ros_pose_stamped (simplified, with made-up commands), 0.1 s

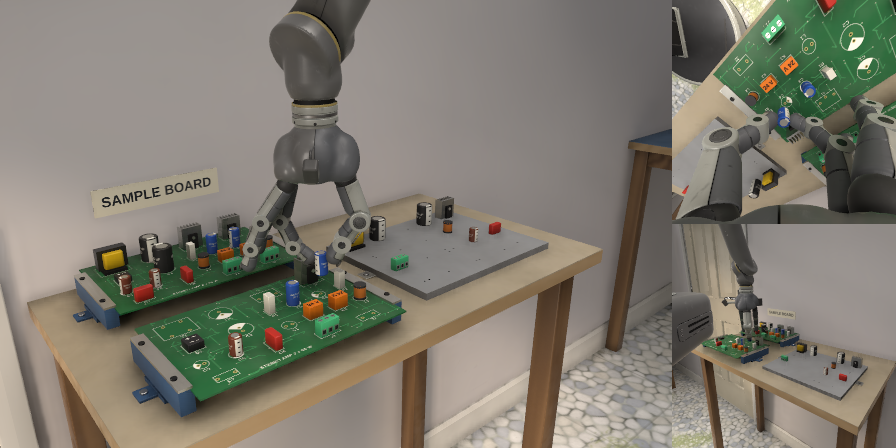R 585 -79 90, -1 0 -100, 99 12 -1, 13, tips 0 -20 175, 30 95 176, 0 17 177, -30 95 176. Base. Camera 395 658 404, 21 -92 -34, -98 -21 -2
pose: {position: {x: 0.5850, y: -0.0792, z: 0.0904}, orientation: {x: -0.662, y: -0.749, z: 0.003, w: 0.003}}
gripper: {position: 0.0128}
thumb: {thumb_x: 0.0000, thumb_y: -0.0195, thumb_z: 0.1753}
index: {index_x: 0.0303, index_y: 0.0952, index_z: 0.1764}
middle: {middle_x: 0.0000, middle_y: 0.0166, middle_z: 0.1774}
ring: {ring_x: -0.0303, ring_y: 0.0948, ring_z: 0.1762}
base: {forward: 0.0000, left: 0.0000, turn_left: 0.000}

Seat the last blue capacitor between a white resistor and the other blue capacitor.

pose: {position: {x: 0.5883, y: -0.0741, z: 0.0734}, orientation: {x: -0.673, y: -0.739, z: 0.000, w: 0.001}}
gripper: {position: 0.0000}
thumb: {thumb_x: 0.0000, thumb_y: -0.0128, thumb_z: 0.1731}
index: {index_x: 0.0303, index_y: 0.0957, index_z: 0.1760}
middle: {middle_x: 0.0000, middle_y: 0.0046, middle_z: 0.1730}
ring: {ring_x: -0.0303, ring_y: 0.0955, ring_z: 0.1761}
base: {forward: -0.0002, left: 0.0000, turn_left: 0.000}
